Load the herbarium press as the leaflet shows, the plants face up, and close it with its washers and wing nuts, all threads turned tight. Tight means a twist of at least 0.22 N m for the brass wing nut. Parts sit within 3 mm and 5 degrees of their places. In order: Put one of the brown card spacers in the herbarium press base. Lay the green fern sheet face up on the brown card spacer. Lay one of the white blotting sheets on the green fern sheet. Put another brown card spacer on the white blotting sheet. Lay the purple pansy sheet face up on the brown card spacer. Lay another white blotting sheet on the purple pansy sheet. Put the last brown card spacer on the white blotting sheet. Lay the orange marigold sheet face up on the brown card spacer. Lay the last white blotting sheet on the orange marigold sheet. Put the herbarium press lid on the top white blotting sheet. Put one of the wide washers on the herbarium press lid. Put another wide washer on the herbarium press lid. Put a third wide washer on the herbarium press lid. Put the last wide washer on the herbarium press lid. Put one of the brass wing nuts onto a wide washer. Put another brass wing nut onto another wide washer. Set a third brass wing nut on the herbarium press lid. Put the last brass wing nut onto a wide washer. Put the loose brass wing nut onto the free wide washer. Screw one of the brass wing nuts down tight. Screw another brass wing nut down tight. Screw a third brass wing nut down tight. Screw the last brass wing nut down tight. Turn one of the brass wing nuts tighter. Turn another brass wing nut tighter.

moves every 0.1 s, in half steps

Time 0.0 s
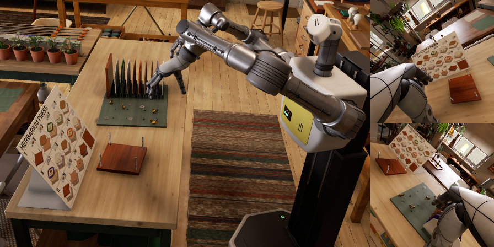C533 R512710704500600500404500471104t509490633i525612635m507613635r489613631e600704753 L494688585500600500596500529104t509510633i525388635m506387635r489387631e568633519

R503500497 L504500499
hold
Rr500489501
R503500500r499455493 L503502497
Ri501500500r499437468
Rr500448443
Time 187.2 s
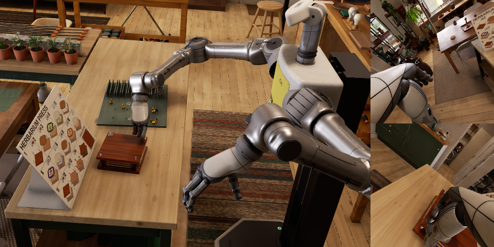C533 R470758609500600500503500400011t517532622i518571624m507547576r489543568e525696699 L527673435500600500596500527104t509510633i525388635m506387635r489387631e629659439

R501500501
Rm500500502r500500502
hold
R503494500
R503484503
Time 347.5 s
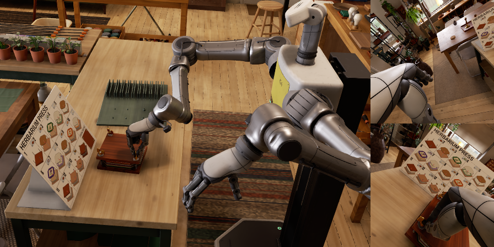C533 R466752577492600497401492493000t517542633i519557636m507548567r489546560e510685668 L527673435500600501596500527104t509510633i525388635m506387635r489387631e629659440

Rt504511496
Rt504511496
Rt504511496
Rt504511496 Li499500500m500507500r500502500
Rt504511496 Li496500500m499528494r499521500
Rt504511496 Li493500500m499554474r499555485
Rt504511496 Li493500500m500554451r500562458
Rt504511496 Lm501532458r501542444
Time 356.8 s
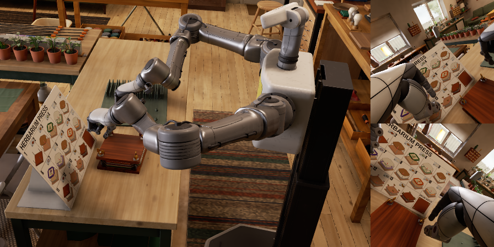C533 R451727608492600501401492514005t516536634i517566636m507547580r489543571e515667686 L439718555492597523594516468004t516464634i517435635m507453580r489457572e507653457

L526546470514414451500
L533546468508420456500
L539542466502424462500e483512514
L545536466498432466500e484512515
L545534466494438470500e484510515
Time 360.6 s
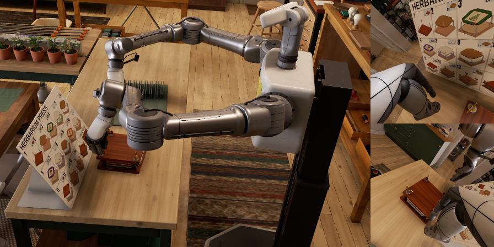C533 R443733633497599509517510402005t516536634i517566636m507547580r489543571e517670690 L437737560515597521555474579004t516464634i517435635m507453580r489457572e484666491

R493520487511402500500e436518384 L522512532
R493524481511402503500e444506377 L532514530
R492524474511404506500e454502376 L543516528500498500500e494502520
R494526467510404507500e463506380 L554516528
R494526462508402509500 L564516527501496501500
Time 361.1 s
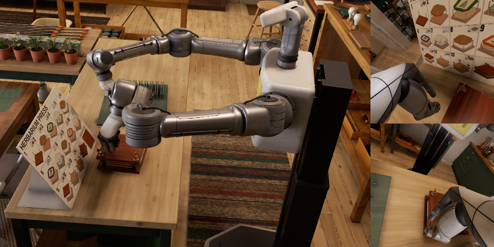C533 R439739626483598506587518454005t516536634i517566636m507547580r489543571e505673662 L447741569514597521554474580004t516464634i517435635m507453580r489457572e482667496

R494528456508404509500 L573518524
R493528449507406510500 L579520522500496500500
R493526452504416510500 L573518519500496497500
R497520465503436509500e494502453 L558514514
R499512479503462506500e497496467 L539508509
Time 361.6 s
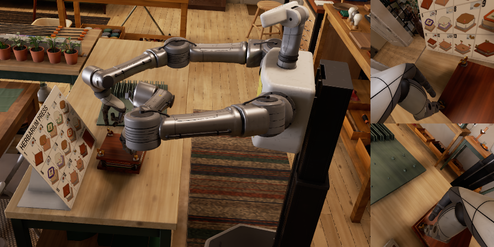C533 R436746614476597493594525524005t516536634i517566636m507547580r489543571e502677644 L465746573514597522552474581004t516464634i517435635m507453580r489457572e481671498

R502504493503484503500e499504482
hold
hold
L501500501
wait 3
R506500500
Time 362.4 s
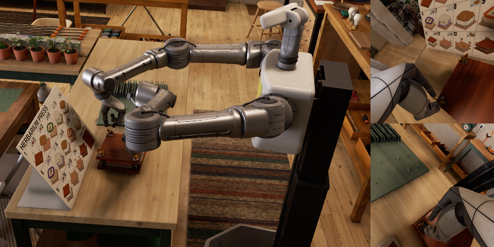C533 R436746613476597493593525528005t516536634i517566636m507547580r489543571e502677643 L466746573514596522552474581004t516464634i517435635m507453580r489457572e481672498

hold
hold
hold
R504514504
R504526504
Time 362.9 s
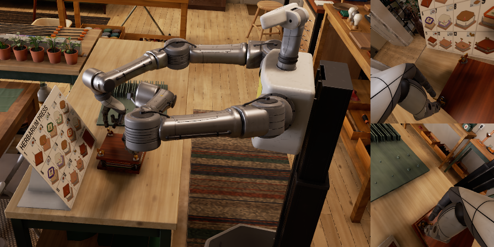C533 R436748613476597493593525528005t516536634i517566636m507547580r489543571e502677643 L466746573514596522552474581004t516464634i517435635m507453580r489457572e481672498

R504532502
R506530500500508500500 L503504503499506501500
R504518499499550501500 L500512503500548500500e503494489
R504506496500594503500 L497520506500594500500e508496468
R504502496500612500500 L498524507501614501500e512500458
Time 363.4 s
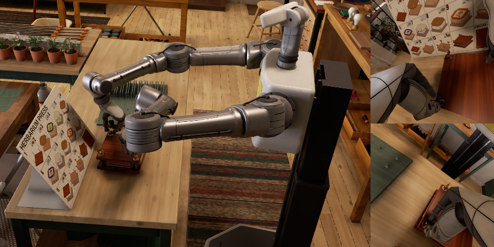C533 R436753613474596502596526492005t516535635i517566636m507547580r489543571e503681643 L466748574521597515577474558004t516464634i517435635m507453580r489457572e482671495

R502500496499616499500 L501524507501618501500
R500498497499618501500e504494557 L501518507501620501500e517494454
R500500500499620501500 L504516507501620501500
R499500501497618500500t501502499 L507508507503618500500
R499500501497618500500e515486571 L507502507503618500500e512470478
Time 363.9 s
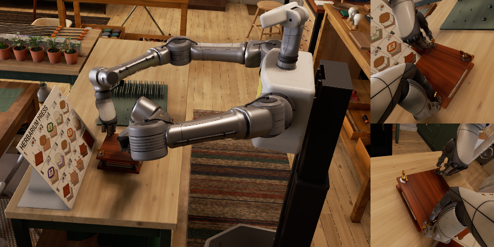C533 R436753612491596525536527410006t516535635i517566636m507547580r489543571e505681659 L466753574523596488586473456005t516464634i517434635m507453580r489457572e486670484

R499498501499618501500i500499499 L508500506503618500500e504454496
R498498504497618503500t501502499 L507500504503618500500i500501500
R498500504497612503500 L507500504503612500500
R498500504499604501500e508464526 L508498503501606499500i500502500
R498500504500604503500t501506499i501493498m500500499r500500499 L508500500500604500500
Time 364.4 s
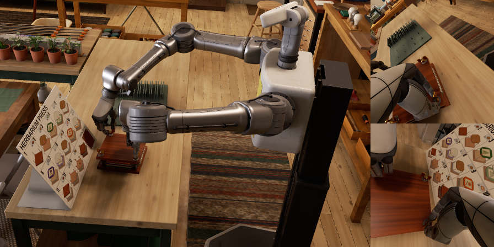C533 R435753613519596518431527432005t516535634i517566635m507547580r489543571e509672673 L466753575498597474493474404005t516465634i517433636m507453580r489457572e486659488

R500500506500606503500t501513497i502486496m500500496r500500497 L508500500500606500500
R501498507500608503500t502520494i503480493 L509500497500610500500i500502499
R503500506500614500500t502517494i503483494m500500497r500500497e493488481 L509500497499614499500t500499501i500502499
R504500504500616500500t500513496i502487496m500500497r500500497 L509500497499616499500
R507500504501618501500t500508497i501492497m500500497r500500497 L507500496499618499500i500502499e483522552
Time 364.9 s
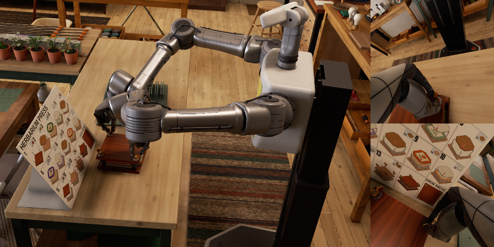C533 R435753614525596492408526527000t517539634i517562635m507547575r489543567e508667671 L467753574476597490412474459005t516466635i517435635m507453580r489457572e482663496

R504496502501564501500t500505498i501495498m500500497r500500497 L503496497499566499500i500501500e491506534
R502490496503468500500t499503499i500497499m500500497r500501497 L500490503499470499500t501497499
R502482493503404500500t499502500i500499500m500500497e508488520 L500484506497404500500e511476471
R504476493500384500500t499500500i499501501m500500499r500501499e509484521 L500478506499384501500t500499499e514466465
R506476494500384500500m500500501r500500501e508492517 L498478504500382500500t500501500i500499500e516462465
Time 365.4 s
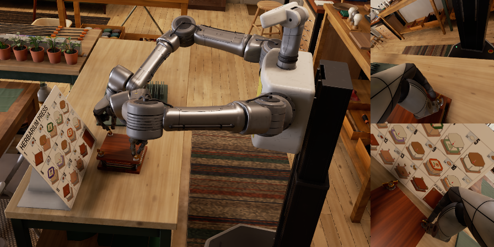C533 R435749613526596506406526480000t517540633i517562635m507547571r489545563e509665673 L467749575484596479442474423002t516463634i517436635m507453580r489457572e483659494

R504478496499386501500t499496501i499504501m500500505r500499506e503504509 L497480503500384500500e518458469
R506484497499388501500r500499506 L496484501500388500500
R506492497500392500500r500499506 L496492501501394501500e513490471
R509500497500396500500i500501500m499500502r500500503 L497500500501394501500e509530463
R509502497499394499500m499500502 L497502497501392501500
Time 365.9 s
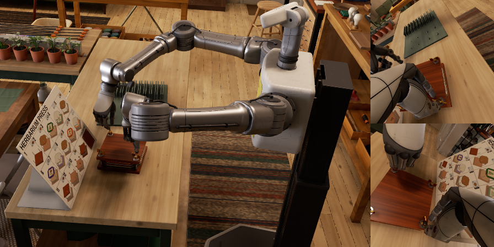C533 R435746612510597524460526412004t516536634i517565636m507547576r489543571e508670672 L466746575508596474527473408004t516464634i517435635m507453580r489457572e487656485

R510502499500390497500m500500502 L496502496501388501500
R511502500501384499500m500500502 L497502497501384501500
R513502502501382499500m500500502e479516415 L499502496500382503500
R513502505501382499500m500500502e480508409 L500500494499382501500
R511502506501382499500e483506406 L502502496499380501500
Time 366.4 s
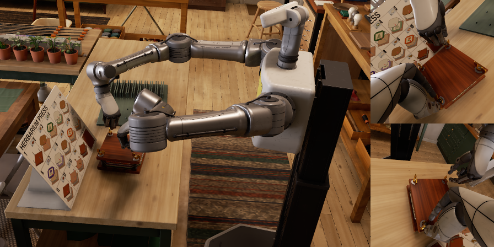C533 R436746613481597518567526431004t516536634i517566636m507547580r489543571e504676656 L466746574527596499596473492004t516464634i517435635m507453580r489457572e486664486

R510510507501382499500 L503512494499380501500
R507516507503382500500 L504518496497382503500e479520556
R508526509503382500500 L506526494497382500500e482524559
R507526507504390499500e501510463 L506524497497390500500e480524552
R506516506506432500500 L506516500497432500500
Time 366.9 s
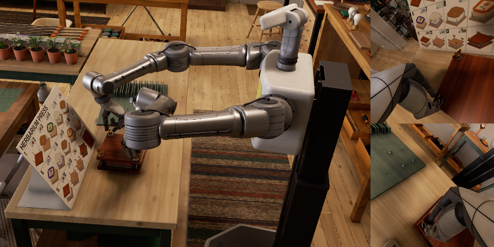C533 R436751613475597494595526517004t516536634i517566636m507547580r489543571e502680643 L466751574517596522560473575004t516464634i517435635m507453580r489457572e481671498

R506502503504476502500 L504506502497474500500
hold
L501500501499500501500
hold
R504502502500508500500 L501502501499508501500
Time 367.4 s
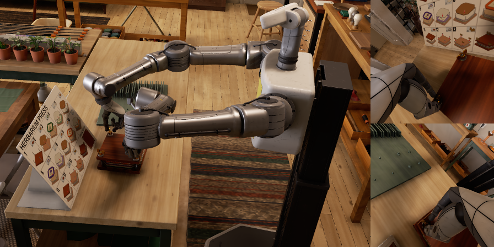C533 R436751613475597493593526527004t516536634i517566636m507547580r489543571e502680643 L466751574514597522552474582004t516464634i517435635m507453580r489457572e481671500

R504506499500550500500 L500504503500550500500
R504510496500594500500 L500508506500594500500e508490468
R503506494500614500500 L500508506501614501500
R502502496499618501500 L500504506501620501500
R501500499497618500500e506498558 L501502507501620501500e518480452
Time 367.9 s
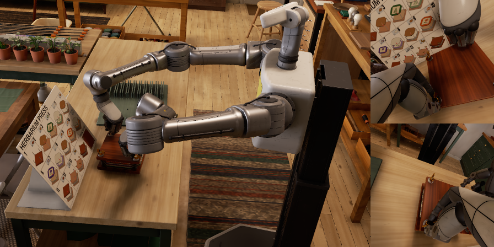C533 R436753612479596516578527443005t516535635i517566636m507547580r489543571e503682647 L466753574526597502596474508004t516464635i517435635m507453580r489457572e483670492

R500500500497618500500 L504500507500618500500
R499500501499618501500e512492577 L506500506501618499500
R499500501499618501500 L506500506503620500500
R497500503499618501500i500499500e518476568 L507500504503618500500e506460492
R496500504497616503500 L507500504503616500500e500444514
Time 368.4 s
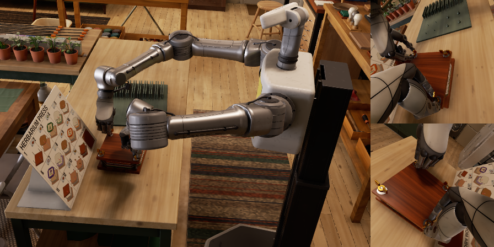C533 R435753612505596527483527405006t516535635i517567636m507547580r489543571e507678666 L466753575514596477550473417005t516464635i517434636m507453580r489457572e486662485

R498500504497610503500 L508500503503610500500i500501500e495438535
R500502506497602503500i500498499 L507500502501602499500
R498500507499600501500t501502499 L506500500500600500500t500500499
R498502507499602501500i500497499 L506500500500602500500i500502500e488520522
R500502506500604503500 L507500499500604500500
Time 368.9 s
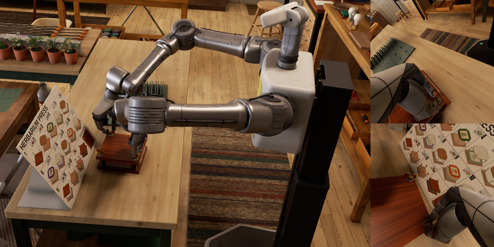C533 R435753613524596510411526462005t516535634i517566635m507547580r489543571e509669674 L466753575488597477459474413005t516465634i517434636m507453580r489457572e485655492

R503500506501610501500 L510500499500610497500
R504500507500616500500e489494474 L509500497499616499500t500499500i500502499e483530543
R504500507500618500500e487496463 L507500496499620499500e485520548
R504498507501582501500 L506498497499582499500
R503492500501490501500 L504492502499490499500
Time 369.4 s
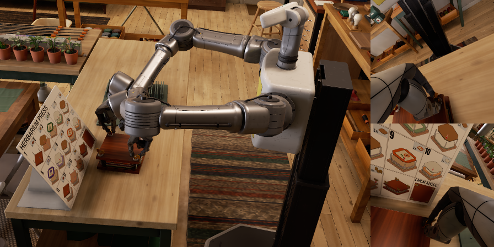C533 R435753613523597488413526542005t516535634i517565635m507547580r489543571e507668669 L467753574476597494407475474005t516466634i517435635m507453580r489457572e481662500

R502484496501414499500t500503500i499498500e508490520 L501484507497414500500t500498500e509480475
R503478494500386500500e509486524 L498478507497386500500i500499500e515462466
R504478493499382501500t500500501i500501500e507492519 L498478504500384500500e518456466
R504478496499386501500t500499500 L497480503500388500500e518454472
R504482496500392500500 L496484501500392500500t500501500e516458479
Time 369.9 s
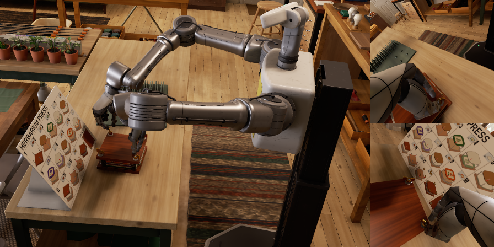C533 R435748613523597512415526455003t516537635i517564635m507547580r489543571e510665674 L467747575491596475465474410003t516464634i517435635m507453580r489457572e485652492

R506488494500396500500t500499500 L496490501501396501500
R507498496499398501500 L500498500501400501500e509524463
R509500497497396500500 L500502497501396501500e505568453
R509500497499388499500 L496504496501386501500
R509500497501382499500 L494502494501382501500
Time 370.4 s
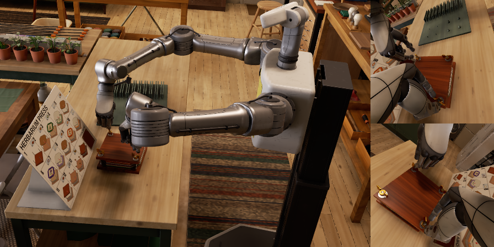C533 R435746613498597526503526403004t516536634i517565635m507547580r489543571e507673669 L466746575519596481566473429004t516465634i517435635m507453580r489457572e488658484

R511504500501382499500 L499502496500382503500
R511502503501382499500e478514410 L500502494499380501500e484522526
R513502505501382499500e484506410 L500502494499380501500
R511506506501382499500e487506411 L503508494499382501500
R508516506501382499500e492508416 L506516494497382500500
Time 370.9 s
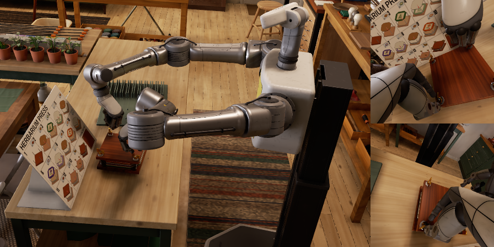C533 R436747613476597509588526461004t516536634i517565635m507547580r489543571e503678650 L466747574525596509592473528004t516465634i517435635m507453580r489457572e484665490

R505522509503382500500 L506524494497382500500
R505526509504384502500 L506528497497384500500e483528555
R506520506503418500500 L507522499497418500500
R504508504503466500500 L506508500496464501500
hold
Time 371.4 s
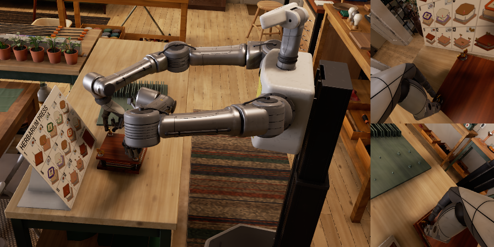C533 R436752613475597492593526528004t516536634i517565635m507547580r489543571e502681643 L466751574513597522551474582004t516465634i517435635m507453580r489457572e481671500

hold
R506506497500550500500 L500506503500550500500
R503510494500600500500e500508483 L497510506500600500500e505494468
R503508494500616500500e500500503 L497508506500618500500e515488458
R502502496500616500500 L500504508500620500500e514484454
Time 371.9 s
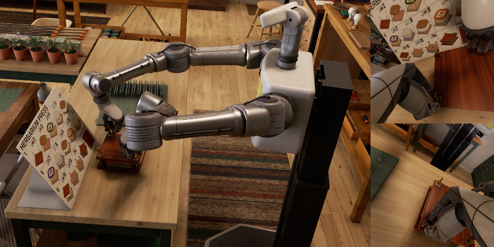C533 R436753612476597511589526462005t516536635i517565635m507547580r489543571e503681643 L466753574525596508592474530005t516465634i517434635m507453580r489457572e482669494

R501500499499618501500 L503502509501620501500
R500500500499618501500 L504500507501618501500e517480457
R499500501497618500500 L507502507503618500500t500499500i500501500e515474469
R499498501497618500500 L507502507503620500500
R497500503497616503500e519476573 L508500506503618500500
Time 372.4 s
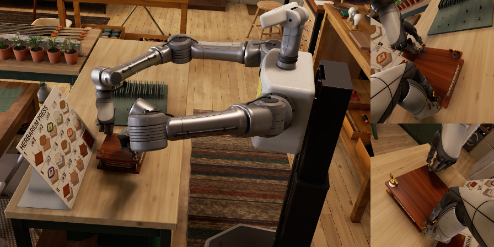C533 R435753612500596527505527404005t516535635i517565635m507547580r489543571e506680663 L466753575518596481566474430005t516465634i517434636m507453580r489457572e486664485

R497500503497614503500 L508500506503612500500
R498498504499606501500t500502499 L508500503501604499500i500502500e495442535
R500500506499598501500i499500501 L508500503500598500500e492446546
R500500506500596503500 L507500502501596501500e491482534
R501500504500596503500 L508500500500596500500e488538514
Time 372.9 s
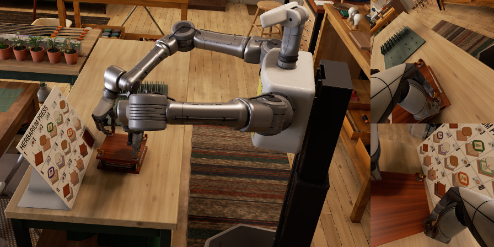C533 R435753613521596516423527442005t516536634i516566636m507547580r489543571e509670673 L466753575494597475481475405005t516465634i517435636m507453580r489457572e485653492

R501500504500600503500 L509500497500600500500
R501502507499608501500i500499499 L507500496499608499500
R501502507500614500500 L507500496497616500500
R504502507500616500500 L507502496497618500500i500502499e485524545
R506500506501602501500 L506500494499602499500t500498500e488514542
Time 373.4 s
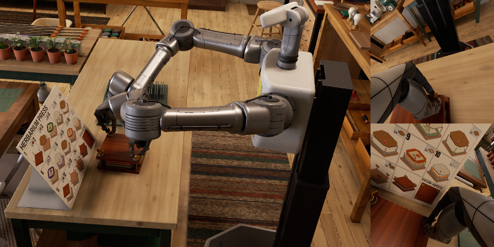C533 R435753613525596492407526527005t516535634i517566636m507547580r489543571e508668671 L467753574476597490412474459005t516465635i517435636m507453580r489457572e482663498

R504492502501518501500 L503492500497520500500e495504515
R502486496501430499500t501503500 L500486506497432500500e508484479
R502480493500390500500 L500480506497390500500t501498499i500499500e514468465
R504478493500384500500t500500501 L498480504499382501500e517464462
R504478496500386500500t500498500 L496480501500386500500t500501500e518462464
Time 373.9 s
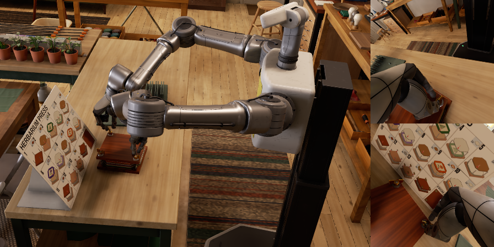C533 R435748613525596509408526470003t516537635i517565636m507547580r489543571e509666674 L467748575487596477451474417003t516463634i517435635m507453580r489457572e484657493

R504480496499390501500 L494480500500390500500
R506488494499394501500 L496488498500394500500
R509496497499396499500 L497498500501396501500e511512468
R509500497499394499500 L499502499501394501500e508540462
R510502496499390499500 L496502496501390501500
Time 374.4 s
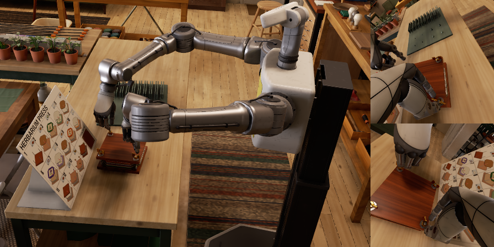C533 R435746613505597525477526406005t516535634i517565636m507547580r489543571e508671672 L466746575513596477544474414004t516464634i517435635m507453580r489457572e487656485

R509500497500388500500 L496502496500386503500
R511502500501384499500e478526422 L499502496499384501500
R513502502501382499500e478512410 L499502496499382501500
R511500503500382497500e481508405 L499500493499382501500
R510504504501382499500e484510408 L502506493497382503500
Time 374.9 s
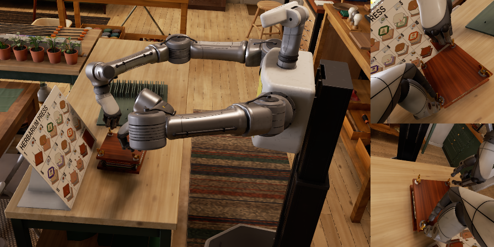C533 R436746613481597518565526429005t516535634i517565636m507547580r489543571e504677655 L466746574527596498596473490004t516464634i517435635m507453580r489457572e485663487

R510514504501382499500e491512415 L503516494497382503500
R507520507503382500500e492510428 L503520494497380503500
R507526510503382500500 L506526494497380500500
R507524507503404500500 L507524496497404500500e488524545
R506512503503450500500 L506512500496452501500
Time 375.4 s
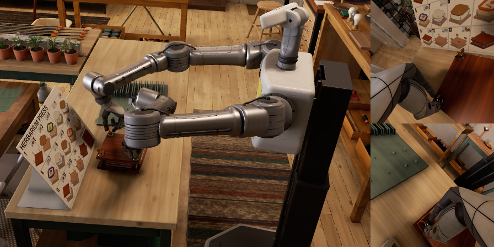C533 R436752613475597492593526526005t516535634i517565636m507547580r489543571e503680644 L466752574514596523553473580004t516464634i517435635m507453580r489457572e481670499

hold
hold
L501500499500500500500
hold
R504502502 L501502501
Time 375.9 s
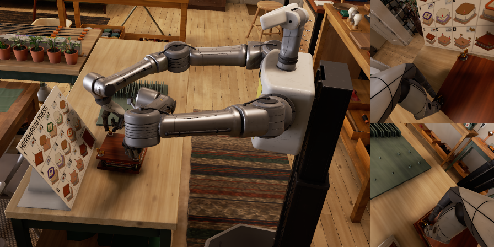C533 R436752613475597493592526528005t516535634i517565636m507547580r489543571e502681643 L466751573514596522551474582004t516464634i517435635m507453580r489457572e481670500

hold
R504502502500506500500 L503502503499506501500
R504504499500544500500 L500504503500544500500
R504508496500590500500 L498508504500590500500
R504508496500612500500e501506507 L498508504500614500500e512490458
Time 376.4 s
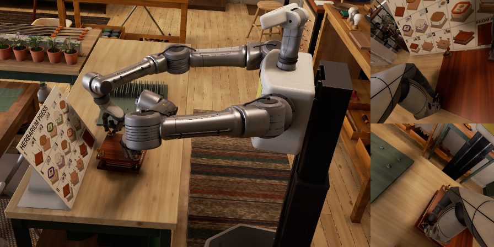C533 R436753613475597505595526484005t516535634i517565636m507547580r489543571e503682642 L466753574522597513582474551004t516464634i517435635m507453580r489457572e482671497

R503504494499618501500e502496534 L498504507501618501500e518482455
R500498497499618501500 L501500510501618501500
R500498500497618500500 L505500509501618501500
R497500500497618500500t500501500e514494575 L506502506503620500500e515476464
R497498500499618501500 L506502506501620499500e512466475
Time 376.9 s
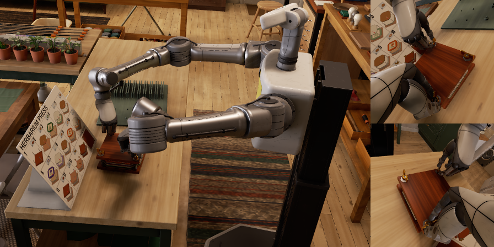C533 R436753612491596525537527411006t516534634i517566636m507547580r489543571e505681658 L466753575523596488587474458005t516465634i517434635m507453580r489457572e486666486

R497498503499614501500t500502500 L508500506503616500500t500499500e507462493
R498500504497612503500 L507500504503614500500i500501500
R498500504497608503500 L508500503501608499500e495442535
R498500504499602501500t500502500 L508500503501600499500e492448544
R500500506500598503500 L507500502501598501500i500502500e491484534
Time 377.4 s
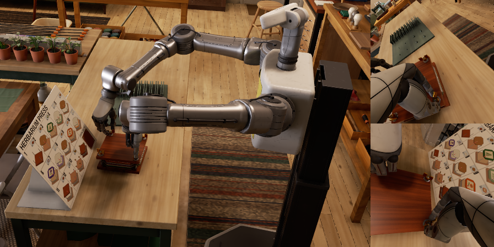C533 R435753613519596519435527429006t516535635i517566636m507547580r489543571e508673672 L466753575500597474498474403005t516465635i517434636m507453580r489457572e486654490

R501500504500600503500 L508500500501602501500t500499499e488538514
R500500506500604503500t500502499 L509500497500604500500
R501502507501610501500i500498499 L507500496499610499500t500498499
R504500507501614501500 L507500496497616500500
R504500507501616501500t500503499 L507500496499618499500t500498500
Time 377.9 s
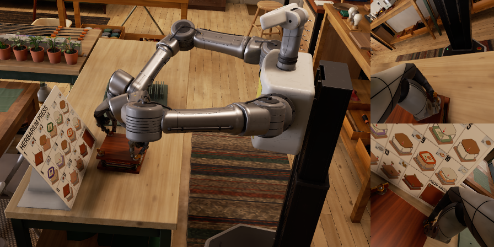C533 R435753613526596494405526519005t516535634i517566635m507547580r489543571e509669672 L467753575477597488416474452005t516465634i517434636m507453580r489457572e483663496

R506498506501594501500 L506498494499596499500e488512542
R503492500501508501500 L503492500497510500500
R502484496503424500500e507486516 L500486506496426501500t501496499
R503478494503388500500i500499500e508482520 L500480506499390501500
R503478494501382501500t500500501i500500501 L497478503500382500500t500499500i500499500
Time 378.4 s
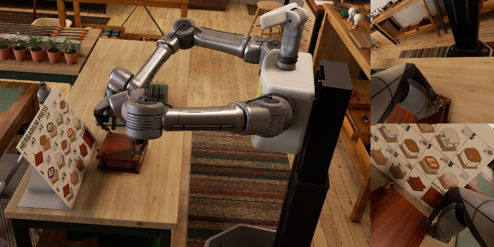C533 R435750613526597504404526488002t516538634i517565635m507547580r489543571e509668673 L467749575483597481436474428002t516462634i517435636m507453580r489457572e483660495

R504480496499384501500t500498501i500501501 L496480501500382500500t500501501
R506482497499386501500 L494482503500386500500t500502501e518460472
R506488497500390500500 L496488501501392501500e516466476
R509496497500394500500 L497496500501396501500e511508471
R509500497499394499500 L497500497501394501500e506542466
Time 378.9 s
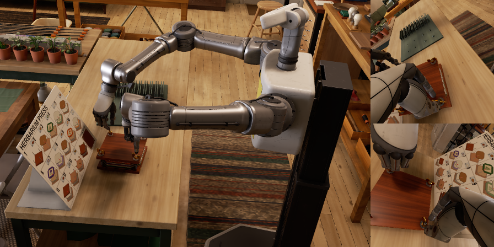C533 R436746613510597524462526411005t516536635i517565636m507547580r489543571e509671673 L466746575509596475529474408004t516464635i517435636m507453580r489457572e487654486

R509502497499390499500 L496502496500390503500
R510502499500386500500 L496502496500386503500
R513502502501384499500 L499502496500382503500
R513500505501382499500e478512410 L499502496499382501500e485520525
R513502505501382499500e482506409 L500500494499382501500
